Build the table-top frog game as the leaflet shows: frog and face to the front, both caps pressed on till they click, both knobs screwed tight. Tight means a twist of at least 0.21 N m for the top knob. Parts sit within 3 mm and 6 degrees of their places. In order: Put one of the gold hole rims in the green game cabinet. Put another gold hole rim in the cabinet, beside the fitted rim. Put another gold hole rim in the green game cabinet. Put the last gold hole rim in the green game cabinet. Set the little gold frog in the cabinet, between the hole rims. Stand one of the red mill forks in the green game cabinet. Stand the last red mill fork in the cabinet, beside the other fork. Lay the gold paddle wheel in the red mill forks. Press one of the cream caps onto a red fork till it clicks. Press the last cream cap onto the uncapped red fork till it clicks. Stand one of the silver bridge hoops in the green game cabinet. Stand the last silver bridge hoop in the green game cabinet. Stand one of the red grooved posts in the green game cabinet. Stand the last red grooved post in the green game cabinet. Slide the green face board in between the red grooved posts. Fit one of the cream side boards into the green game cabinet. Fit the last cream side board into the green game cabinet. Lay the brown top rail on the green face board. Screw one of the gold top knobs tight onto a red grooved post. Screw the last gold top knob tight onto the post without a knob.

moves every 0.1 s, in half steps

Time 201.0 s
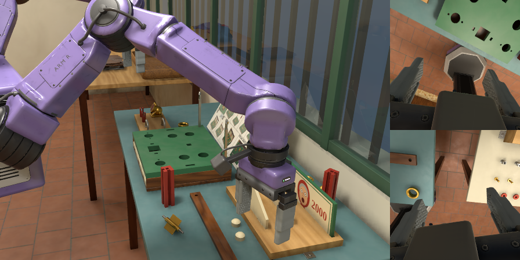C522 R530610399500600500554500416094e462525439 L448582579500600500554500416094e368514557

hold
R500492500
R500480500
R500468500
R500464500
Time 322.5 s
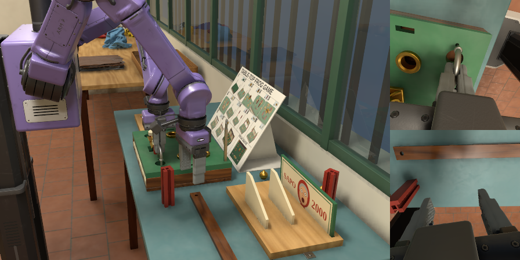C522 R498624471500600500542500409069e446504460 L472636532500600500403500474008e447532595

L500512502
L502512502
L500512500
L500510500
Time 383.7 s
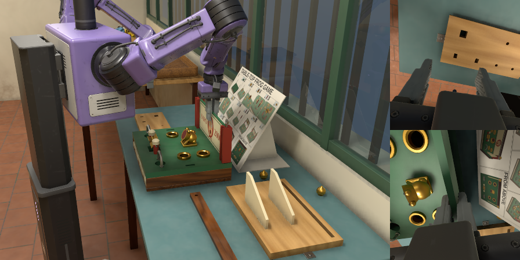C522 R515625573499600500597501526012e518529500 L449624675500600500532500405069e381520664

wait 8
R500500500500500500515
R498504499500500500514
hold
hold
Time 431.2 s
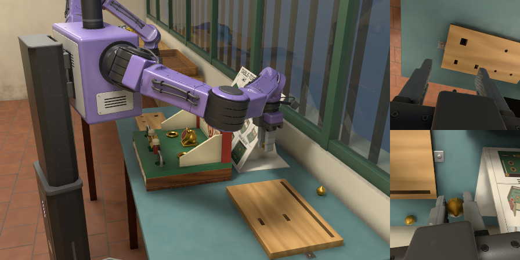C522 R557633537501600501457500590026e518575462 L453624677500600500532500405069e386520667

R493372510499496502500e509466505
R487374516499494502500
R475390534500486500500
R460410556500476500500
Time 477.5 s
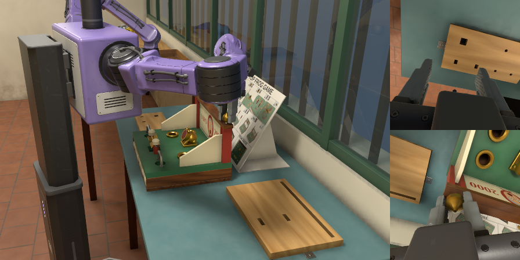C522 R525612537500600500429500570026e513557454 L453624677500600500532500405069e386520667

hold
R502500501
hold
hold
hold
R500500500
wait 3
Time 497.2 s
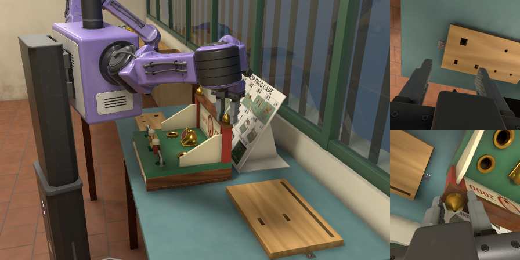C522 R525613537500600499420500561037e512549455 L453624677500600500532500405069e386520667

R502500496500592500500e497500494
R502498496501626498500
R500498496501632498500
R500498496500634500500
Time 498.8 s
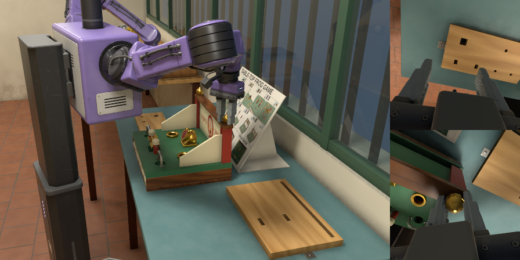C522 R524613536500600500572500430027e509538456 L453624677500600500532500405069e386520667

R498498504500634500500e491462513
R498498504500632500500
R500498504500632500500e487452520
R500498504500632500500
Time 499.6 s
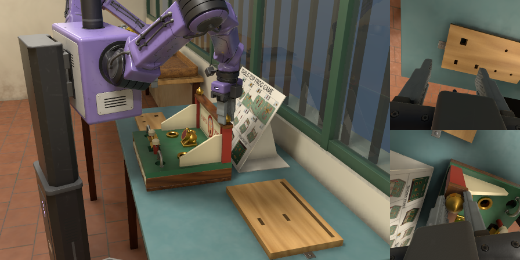C522 R524613537500600500424500435027e504520465 L453624677500600500532500405069e386520667

R504498502498624499500
R502500501498586499500e472444549
R500500500498534499511
R498502499500466500500
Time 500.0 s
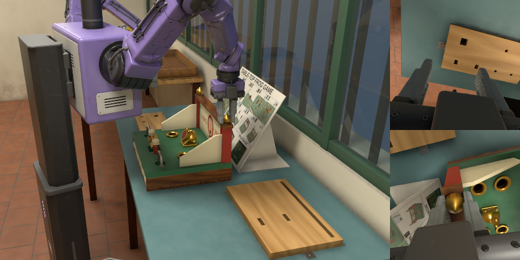C522 R525613537500600500403500476027e499511473 L453624678500600500532500405069e386520667

R498502499500412500500
R496502498500378500500e526554455
R497502496500368500500
R499502497500366500500e528568451
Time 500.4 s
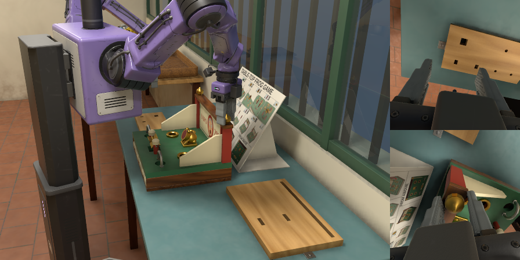C522 R524613537500600500443500418038e503518467 L453624677500600500532500405069e386520667

R499500497500366500500
R499500497500368500500e521564464
R500500496500368500500
R500500496500370500500e515558472
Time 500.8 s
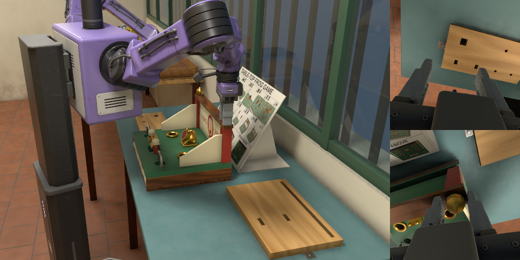C522 R524613536500600500523500403038e506529460 L453624677500600500532500405069e386520667

R500500496500368500500
R501500498500370500500e511546483
R503500499500368500500
R503500499498370499500
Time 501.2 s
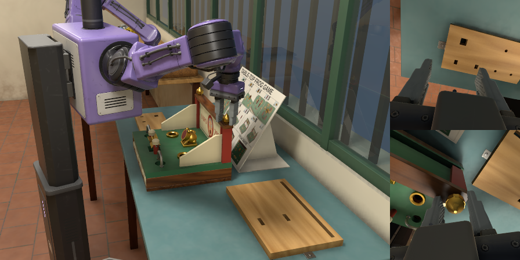C522 R524613536500600500587500451038e508538456 L453624677500600500532500405069e386520667

R503500499498368499500e509532491
R503500499500368500500
R504500500500368500500
R504500500500370500500
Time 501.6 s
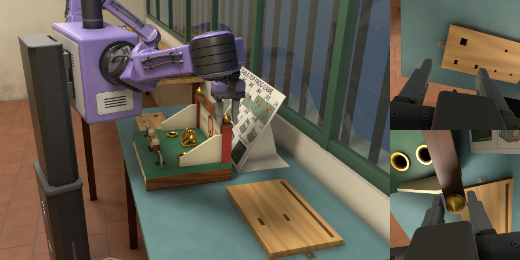C522 R525613536500600500595500531038e510543455 L453624677500600500532500405069e386520667

R504500502500370500500
R502500501500370500500
R501500503500368500500
R501500503500368500500e505520498
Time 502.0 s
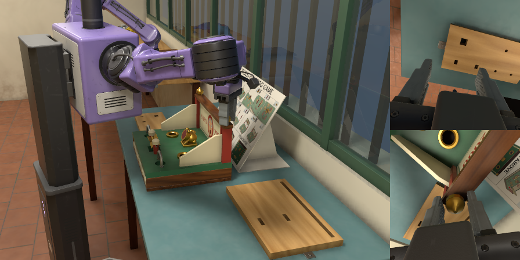C522 R525613536500600500542500591038e510545455 L453624677500600500532500405069e386520667

R501500503500368500500
R501500503500370500500
R501500503500370500500
R498500504500368500500
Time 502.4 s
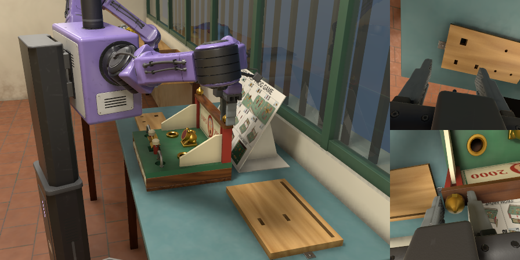C522 R526613537500600499462501593038e511548455 L453624677500600500532500405069e386520667

R498500504502376501500
R497500501502414501500
hold
R500500500500490500500
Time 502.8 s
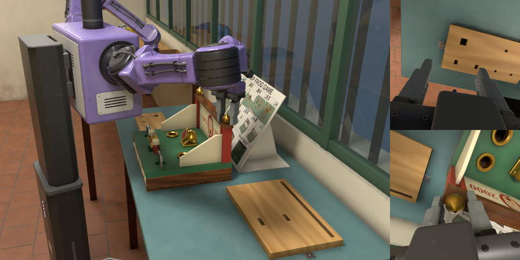C522 R525613537500600500423500564038e512549455 L453624677500600500532500405069e386520667

hold
hold
R500500500500542500486
R501500498500586500500
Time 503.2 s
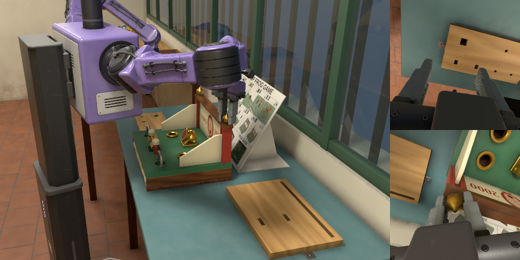C522 R525613537500600500433500574027e512549455 L453624677500600500532500405069e386520667

R502500496500616500500e496494498
R500500496500622500500
R500500496500622500500
R499500497500624500500
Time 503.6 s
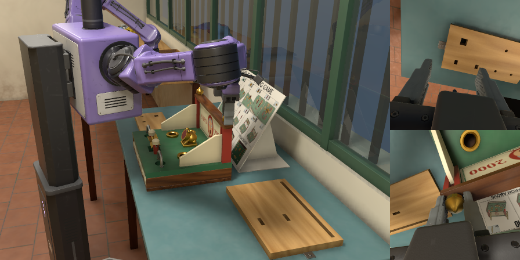C522 R526613537500600500502500600027e511548455 L453624678500600500532500405069e386520667

R497500496500622500500e496492498
R497500496500622500500
R496500498500622500500
R496498498500624500500e496486503
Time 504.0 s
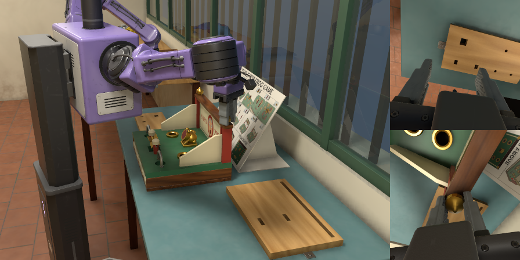C522 R525613536500600500571500570027e510546454 L453624677500600500532500405069e386520667

R496498498500624500500
R496498500500622500500
R496498500500622500500e496482503
R497498501500622500500
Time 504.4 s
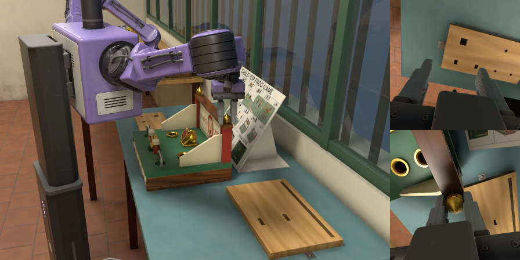C522 R525613536500600500600500500027e509542455 L453624677500600500532500405069e386520667

R496498503500622500500
R496498503500622500500e495472506
R496498503500624500500
R498498504500624500500
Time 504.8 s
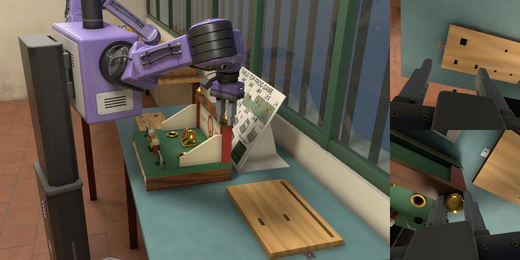C522 R524613536500600500572500431027e509538456 L453624677500600500532500405069e386520667

R498498504500622500500e491460513
R498498504500618500490
R501498503500594500500
R501498503500566500500e493476510
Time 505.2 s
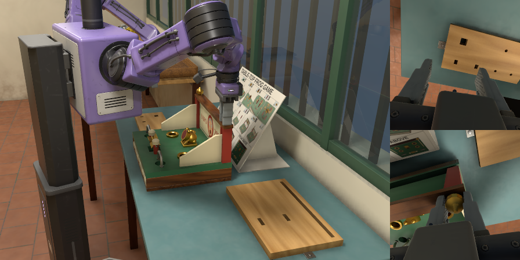C522 R524613536500600500513500401027e507530460 L453624677500600500532500405069e386520667

R501498503501546498500
R501498503501540498500
R502498501501540498500
R502498501500538500500
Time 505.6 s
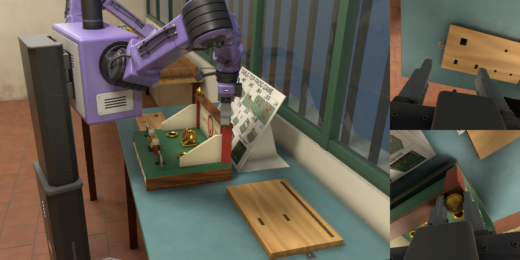C522 R524613537500600500486500401027e506527461 L453624677500600500532500405069e385520667

R502498501500530500500e496490503
R502498501500522500500
R500498500500516500500
R500498500500514500500
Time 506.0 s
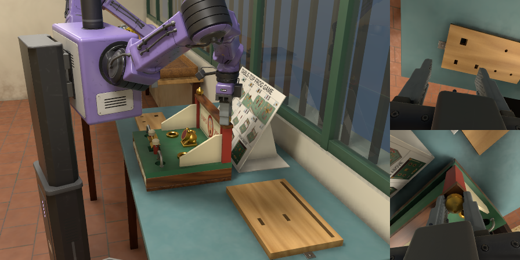C522 R524613537500600500472500404027e505525462 L453624677500600500532500405069e386520667

R500498500500512500500
R500498500500514500500
R502498501500522500500
R502498501500532500500e496488507
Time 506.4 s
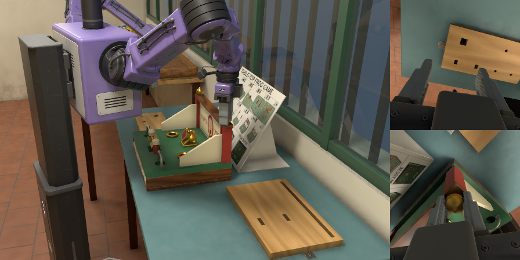C522 R524613537500600500462500408027e505523463 L453624677500600500532500405069e386520667

R502498501500538500500
R502498501500540500500
R502498501500540500500
R502498501500540500500e493482510
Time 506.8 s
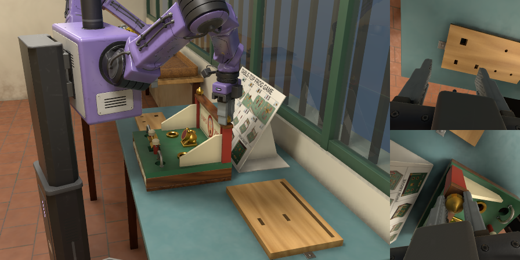C522 R524614537500600500440500420027e504520465 L453624677500600500532500405069e386520667

R502498501500540500500
R502498501500540500500
R502498501501540498500e492482511
R502498501501540498500
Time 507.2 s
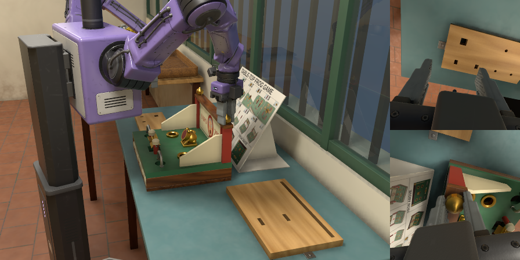C522 R524614537500600500422500438027e503517468 L453624677500600500532500405069e386520667

R502498501500540500500
R502498501500538500500
R500498500500530500500
R500498500500522500500e493492505
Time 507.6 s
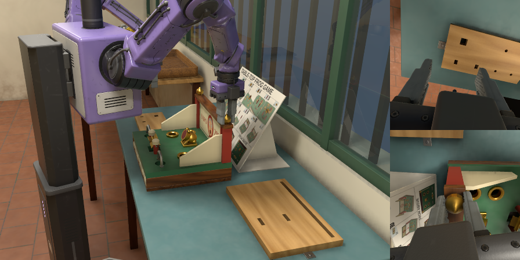C522 R524614537500600500410500456027e501513470 L453624677500600500532500405069e386520667

R500498500500516500500
R500498500500514500500
R500498500500512500500
R500498500498514499500
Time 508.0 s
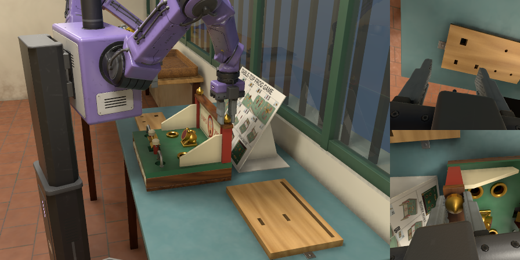C522 R525614537500600500407500464027e500513471 L453624677500600500532500405069e386520667

R500498500498514499500
R500498500500514500500
R500498500500514500500
R500498500500514500500
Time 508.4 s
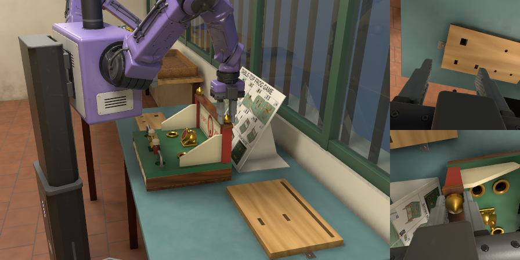C522 R525614537500600500404500472027e500511473 L453624677500600500532500405069e386520667

R500498500500514500500
R500498500500512500500
R500498500500510500500
hold
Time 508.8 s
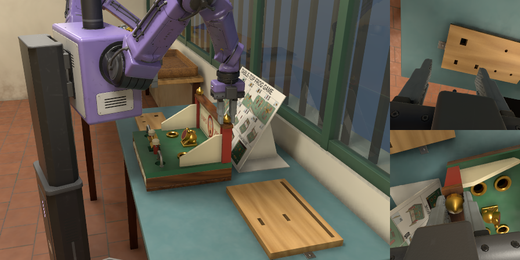C522 R525614537500600500402500479027e499510474 L453624677500600500532500405069e386520667

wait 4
R500496500
hold
hold
R498496499500456500514
R498496499500410500511e519536463
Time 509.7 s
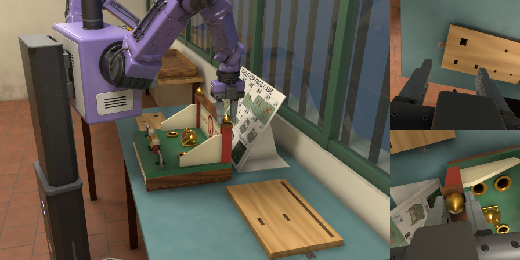C522 R525613537500600500404500474041e499510474 L453624677500600500532500405069e386520667

R496498498500378500500e527556449
R497502496500374500500
R497502496500374500500e525562457
R497500496500374500500
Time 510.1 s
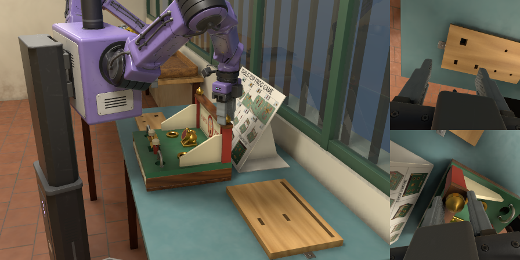C522 R524613537500600500450500414038e503520465 L453624677500600500532500405069e386520667

R497500496500374500500e521562464
R499500497500374500500
R500500496500372500500e516556474
R502500496500380500500
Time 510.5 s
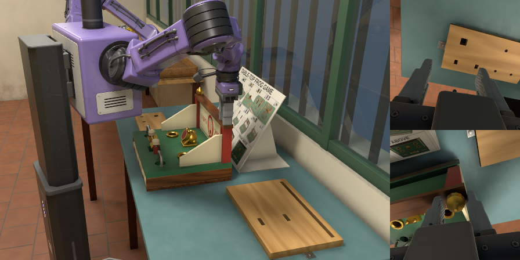C522 R524613536500600500527500404038e507531459 L453624677500600500532500405069e386520667

R501500498500418500500
R500500500498460499500
Re503506499
R500500500
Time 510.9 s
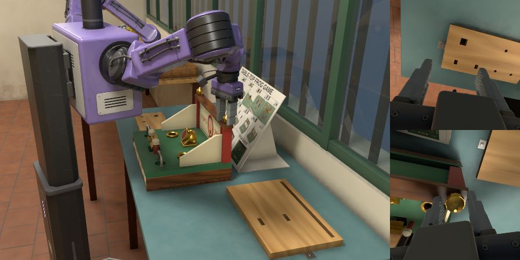C522 R524613536500600500560500420038e508534457 L453624677500600500532500405069e386520667

hold
hold
hold
hold
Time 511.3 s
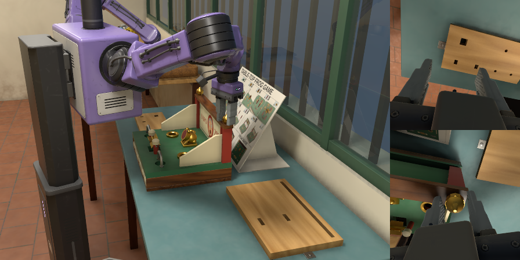C522 R524613536500600500560500420038e508535457 L453624677500600500532500405069e386520667

hold
R499502502
R500502500
hold
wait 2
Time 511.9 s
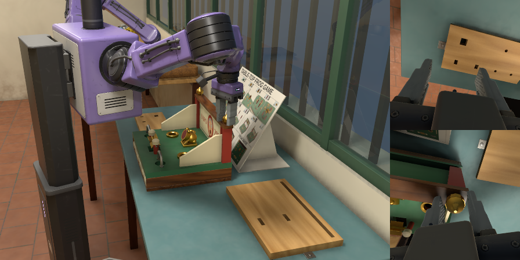C522 R524613536500600500560500420038e508535457 L453624677500600500532500405069e386520667

R500500500500514500462
R499500502500528500500
R499500502500538500500
R499500502500538500500
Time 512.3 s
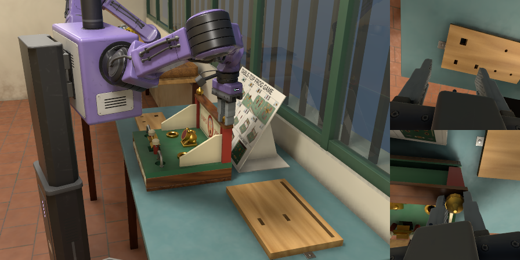C522 R524613536500600500549500413027e508533458 L453624677500600500532500405069e386520667

R499500502500532500500
R499500502500524500500
R500500500500500500500
R500500500500492500500
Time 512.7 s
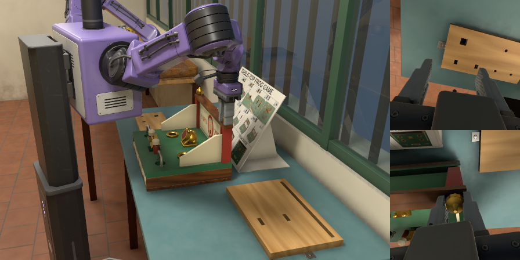C522 R524613536500600500536500407027e507531459 L453624677500600500532500405069e386520667

hold
hold
hold
R500500500500504500500
R500500500500508500500
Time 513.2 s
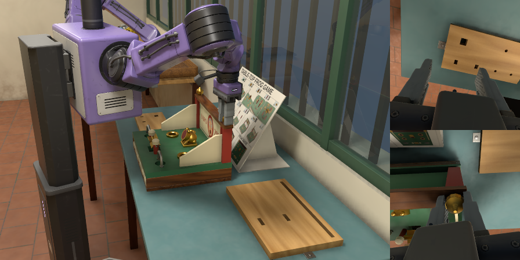C522 R524613536500600500539500408026e507531459 L453624677500600500532500405069e386520667

hold
hold
hold
R500500500500504500515
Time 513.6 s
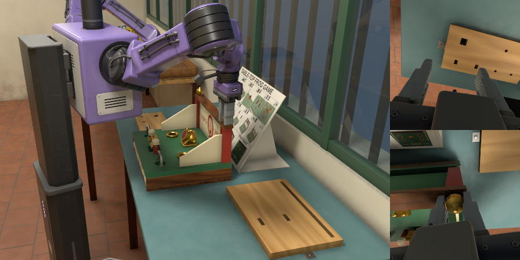C522 R524613536500600500537500407029e507531459 L453624677500600500532500405069e386520667

hold
hold
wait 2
R500498500
R500492500e500508496
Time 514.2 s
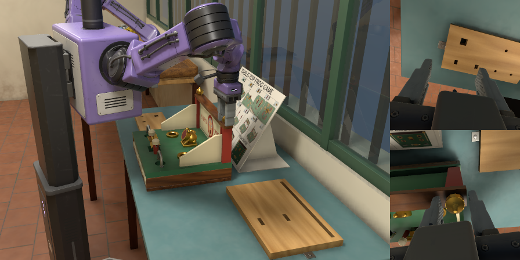C522 R524613536500600500535500406041e507531459 L453624677500600500532500405069e386520667

R500478500e499516488
R501458498e497524480
R505432496500498500500e495528475
R521424482500490500513e494546468
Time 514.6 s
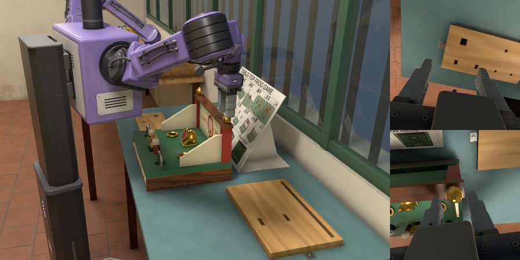C522 R525604536500600500536500407041e506535456 L453624677500600500532500405069e386520667

R545432460500478500500e495570461
R560454445500472500520e495582461
R562474442499470502500e495572470
R561486444499472502507e495558479
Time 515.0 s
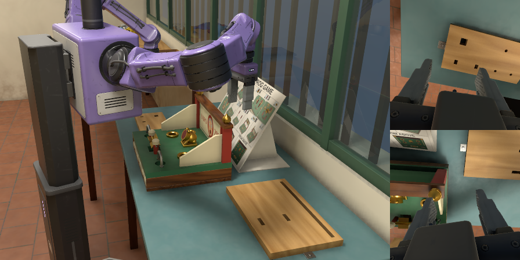C522 R535596527500600501551501414070e505548449 L453624677500600500532500405069e385520667

R563490445498470499500e493548483
R559490447498472499500e493536487
R547492457498476499500
R531496471498484499500
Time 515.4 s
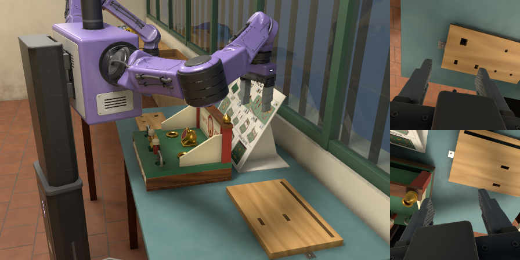C522 R544594518500600501564501424070e504555446 L453624677500600500532500405069e385520667

R516498486
R505500496
hold
hold
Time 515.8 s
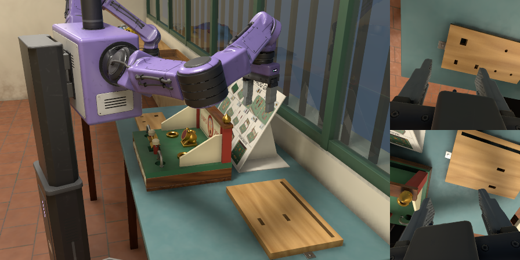C522 R545594517500600500566500425070e504556446 L453624677500600500532500405069e385520667

hold
hold
hold
hold
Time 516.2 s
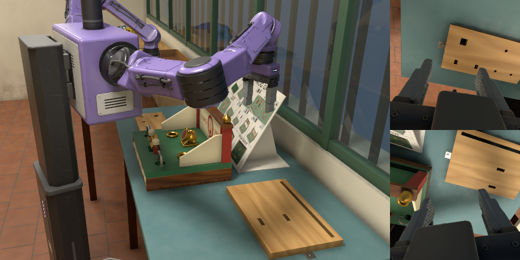C522 R545594517500600500566500425070e504556446 L453624677500600500532500405069e385520667

hold
hold
hold
hold
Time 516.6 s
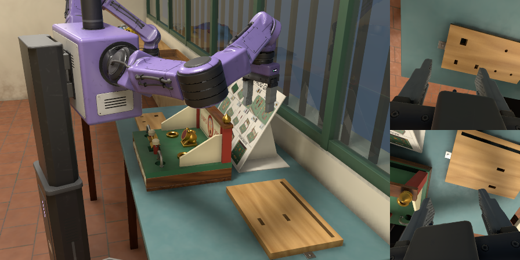C522 R545594517500600500566500425070e504556446 L453624677500600500532500405069e385520667

done
